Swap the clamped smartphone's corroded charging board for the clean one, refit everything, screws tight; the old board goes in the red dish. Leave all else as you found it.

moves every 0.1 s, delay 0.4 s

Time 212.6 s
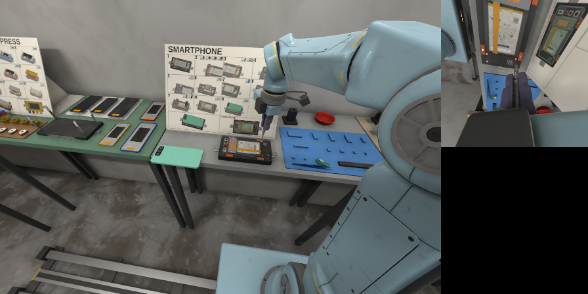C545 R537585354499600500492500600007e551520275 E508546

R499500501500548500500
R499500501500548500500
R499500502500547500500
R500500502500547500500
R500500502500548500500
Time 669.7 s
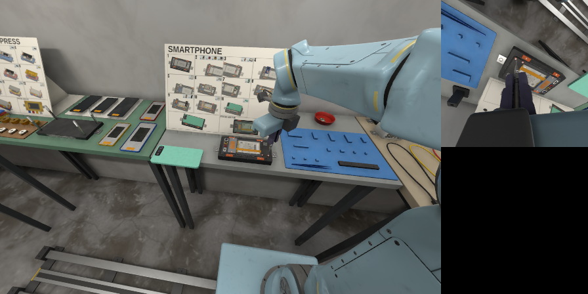C545 R540584338501600500422501438007e549518259 E508546

R499500499500450500500
R499500499500450500500
R499500500499450500500
R499500500499451500500
R499500498500452500500
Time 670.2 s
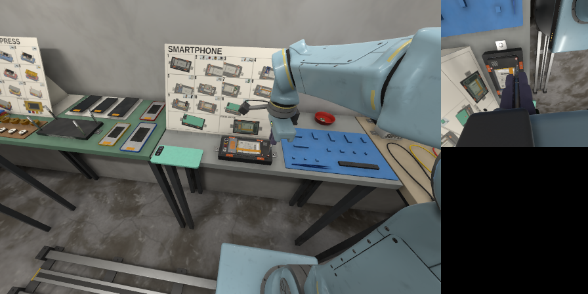C545 R539584339501600500514500401007e549518259 E508546

R498500498500453500500
R499500498500452500500
R500500499500452500500
R500500498500452500500
R500501499499453500500
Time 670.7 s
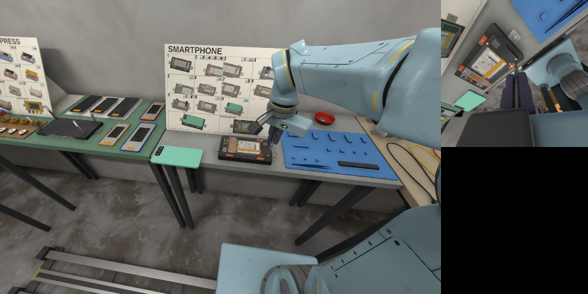C545 R538584338501600501583500445007e549518259 E508546

R500501499499460500500
R500503500500482500500
R500504500501504500500
R500504501500514500500
R500505501500521500500
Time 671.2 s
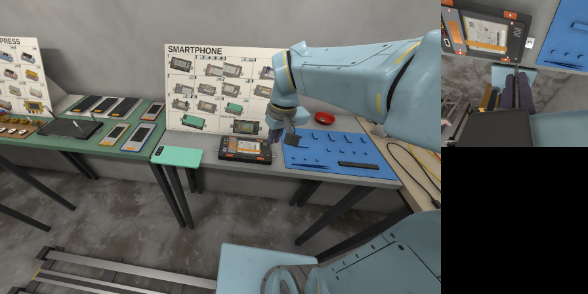C545 R538584337500600501594500533007e550518258 E508546

R500505501500534500500
R500505502500545500500
R501505502500549500500
R501505502500550500500
R501505502500550500500
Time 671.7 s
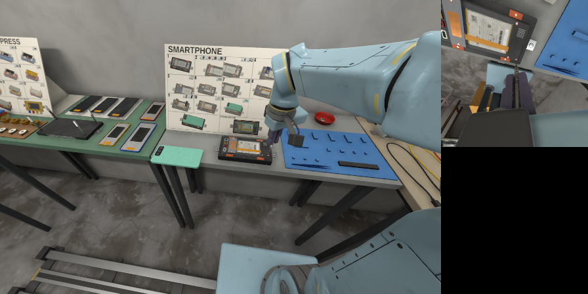C545 R538585338500600501595500531007e550518258 E508546

R501505501500550500500
R501505501500550500500
R501505501500550500500
R502505501500549500500
R502505500500550501500
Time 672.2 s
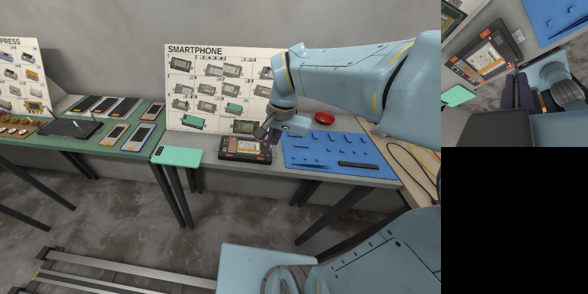C545 R538585338501600501578500438007e549518259 E508546

R502505500500549501500
R502505500500550500500
R501505499500550500500
R501505499500550500500
R501505499500549500500
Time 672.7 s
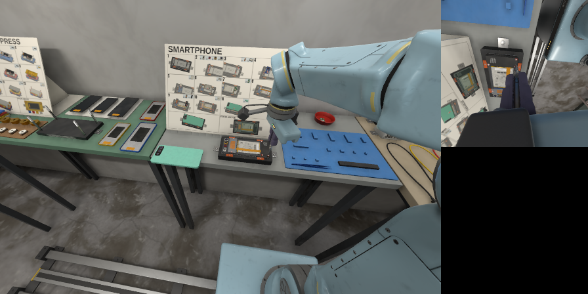C545 R539585339501600501506501400007e549518260 E508546

R502505499500550501500
R501505499500550501500
R500502499500537500500
R499497499500517499500
R499495499
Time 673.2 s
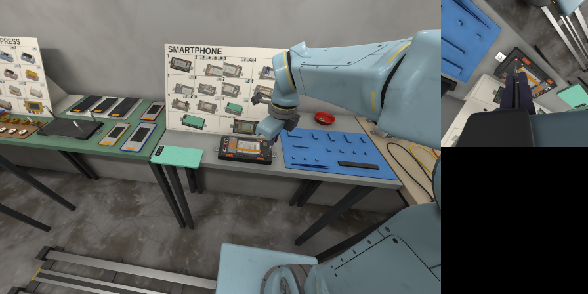C545 R540585338501600499418500443007e549518260 E508546

R500496500
hold
hold
R500501500500497500500
R500502500500479500500
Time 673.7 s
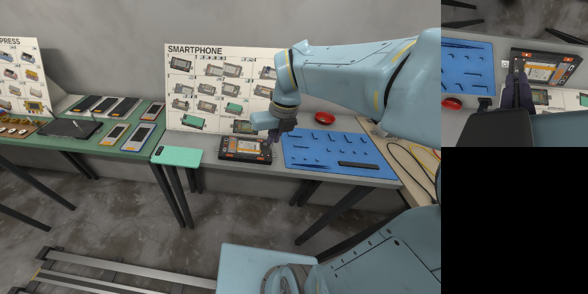C545 R540583338500600499402500482007e549518259 E508546

R500503501500459500500
R499502502499451500500
R499501501499451500500
R500500501499451501500
R499500501499452501500
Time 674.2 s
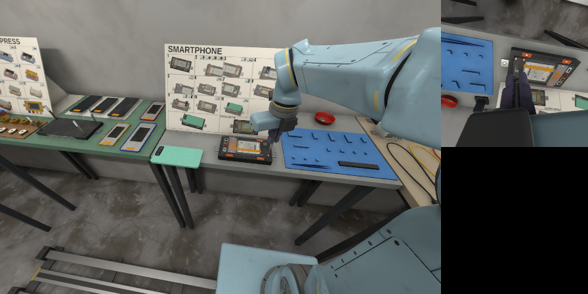C545 R540584338501600499408500460007e549518259 E508546

R498500501500452500500
R498500500500452500500
R499500499500451500500
R499500500500451500500
R499500499500452500500
